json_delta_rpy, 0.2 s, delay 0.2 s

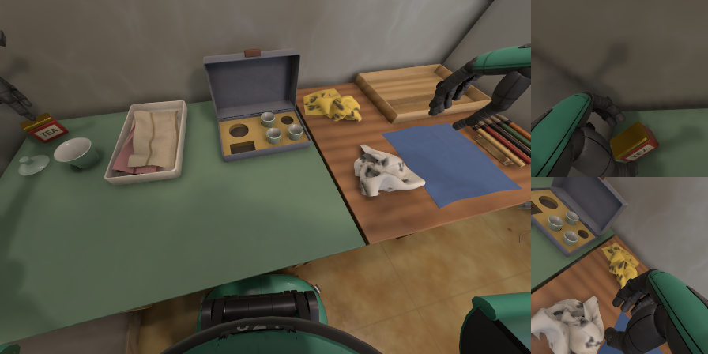R 433 -372 208, 1 0 -100, 93 37 0, 30, tips 15 24 124, 21 69 126, 4 70 125, -13 70 121, -28 72 109. L 637 615 102, 1 1 -100, -72 -69 -2, 57, tips 15 -10 124, 24 -82 125, 6 -83 125, -10 -40 66, -22 -39 59. Base. Head -4 44. Camera 181 -6 422, 53 -5 -85, -7 -100 2

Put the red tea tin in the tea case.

{"right": {"grip": 0.32}, "left": {"position": {"x": -0.1, "y": 0.8, "z": -0.6}, "grip": 0.60}}
